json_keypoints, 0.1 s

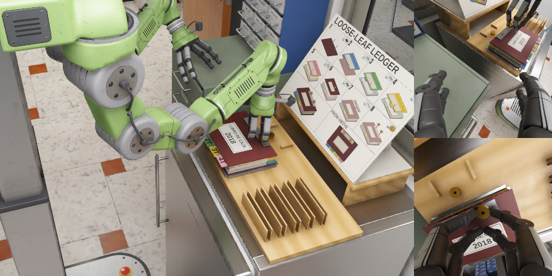R 539 -12 88, -1 0 -100, -39 -92 0, 23, tips 18 -19 147, 18 20 147, -18 8 147, -18 -6 147. L 489 300 120, 35 -64 -69, -81 -58 12, 126, tips 18 74 147, 18 -74 147, -18 -74 147, -18 74 147. Base. Camera -52 -977 1015, 31 69 -65, 93 -37 5
{"right": {"points": [539.4, -12.0, 207.9, 547.2, 7.7, 87.9, 530.3, -31.7, 88.0], "thumb": [18.5, -18.6, 146.6], "index": [18.4, 20.3, 146.7], "middle": [-18.4, 8.0, 146.9], "ring": [-18.4, -5.9, 147.2]}, "left": {"points": [447.1, 376.3, 203.0, 429.5, 258.1, 129.2, 547.6, 342.2, 111.0], "thumb": [18.4, 74.0, 146.6], "index": [18.4, -74.1, 146.5], "middle": [-18.4, -74.1, 146.5], "ring": [-18.4, 74.1, 146.5]}, "base": [0.0, 0.0, 0.000]}

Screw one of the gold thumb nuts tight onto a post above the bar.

{"right": {"points": [539.4, -12.1, 207.8, 542.7, -2.9, 87.7, 534.8, -21.3, 87.8], "thumb": [18.5, -3.6, 140.6], "index": [18.4, -0.7, 137.7], "middle": [-18.4, -11.0, 135.9], "ring": [-18.4, 15.1, 135.2]}, "left": {"points": [447.2, 376.3, 203.1, 429.5, 258.1, 129.3, 547.6, 342.1, 110.9]}, "base": [-0.2, 0.0, 0.000]}
